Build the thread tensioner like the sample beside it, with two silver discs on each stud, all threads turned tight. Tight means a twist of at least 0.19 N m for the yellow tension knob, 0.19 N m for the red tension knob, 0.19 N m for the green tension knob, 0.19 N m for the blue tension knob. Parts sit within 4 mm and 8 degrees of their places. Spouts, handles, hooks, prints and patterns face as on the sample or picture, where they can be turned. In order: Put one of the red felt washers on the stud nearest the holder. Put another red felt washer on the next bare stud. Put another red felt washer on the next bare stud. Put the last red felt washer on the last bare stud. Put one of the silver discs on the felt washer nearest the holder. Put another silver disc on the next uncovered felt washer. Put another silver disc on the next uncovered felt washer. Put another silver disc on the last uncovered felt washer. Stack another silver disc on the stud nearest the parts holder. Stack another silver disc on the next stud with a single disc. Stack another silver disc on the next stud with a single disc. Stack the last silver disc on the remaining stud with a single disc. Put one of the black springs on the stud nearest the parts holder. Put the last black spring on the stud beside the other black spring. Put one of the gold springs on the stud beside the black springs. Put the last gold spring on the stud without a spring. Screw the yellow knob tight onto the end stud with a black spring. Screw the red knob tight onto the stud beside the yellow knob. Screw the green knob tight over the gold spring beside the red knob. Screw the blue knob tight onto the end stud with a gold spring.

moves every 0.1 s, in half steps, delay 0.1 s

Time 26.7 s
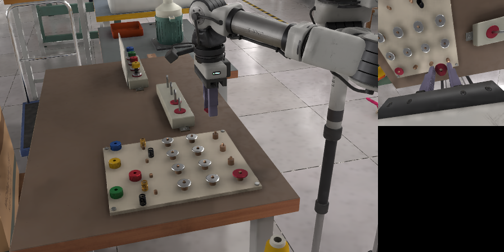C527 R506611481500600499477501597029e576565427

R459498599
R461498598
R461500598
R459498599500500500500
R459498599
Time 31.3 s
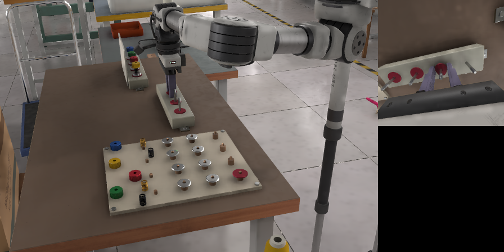C527 R480626544499600499477501597029e518563463

hold
hold
hold
hold
R500488500
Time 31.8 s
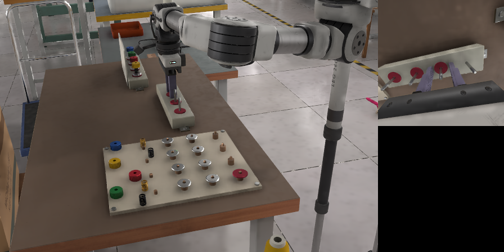C527 R480626544499600499477501597039e518563463

R500476500
R500458500
R501444496
R509440475
R519446449
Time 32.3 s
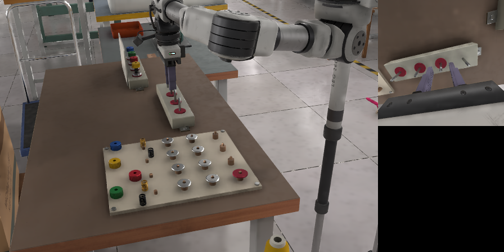C527 R480618544499600499477501597039e519559463

R530468423
R535490406
R538502398
R540504395
R540504395
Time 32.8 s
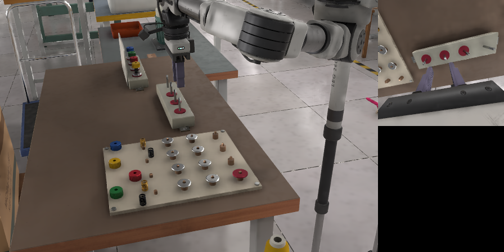C527 R488611524499600499477500597039e535558447

R540502397
R538502398e598512448
R538504398e603512453
R538504396
R538502396
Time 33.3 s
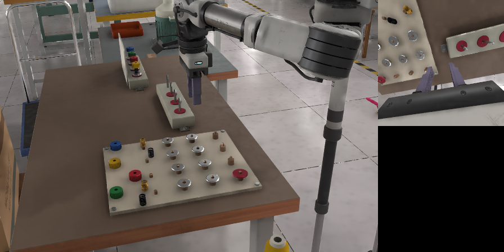C527 R499612496499600499477500597039e561561431

R538502398
R540504397
R540504397
R538502396
R538502396
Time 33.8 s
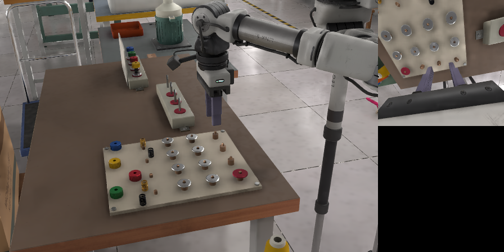C527 R510612469500600499477501597039e587568425

R538504398500500500500
R535510404
R531518415
R520536443
R512552470
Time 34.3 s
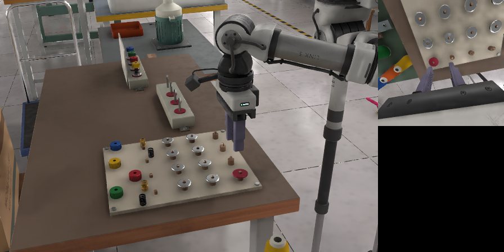C527 R520615443500600500478500597039e606573426

R505554489
R502544498
R500534500
R498524500
R500516502
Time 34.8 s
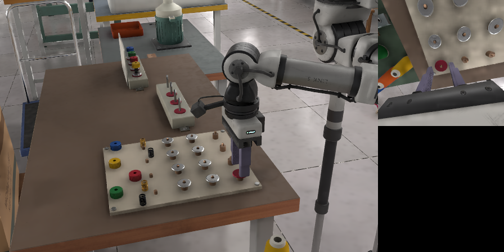C527 R521626439500600499478501597039e610580426

R500510500
hold
R500502500
hold
hold
hold
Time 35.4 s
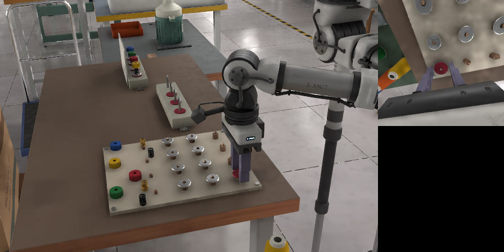C527 R521629439500600499477501597039e610581426

R500500500500500500490
hold
hold
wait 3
R500496500
R500490500
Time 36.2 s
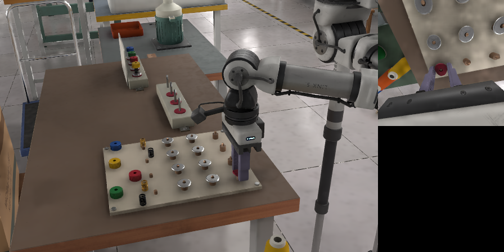C527 R521629439500600499477501597029e610581426

R500478500
R500464500
R499448504
R495434511
R487436534
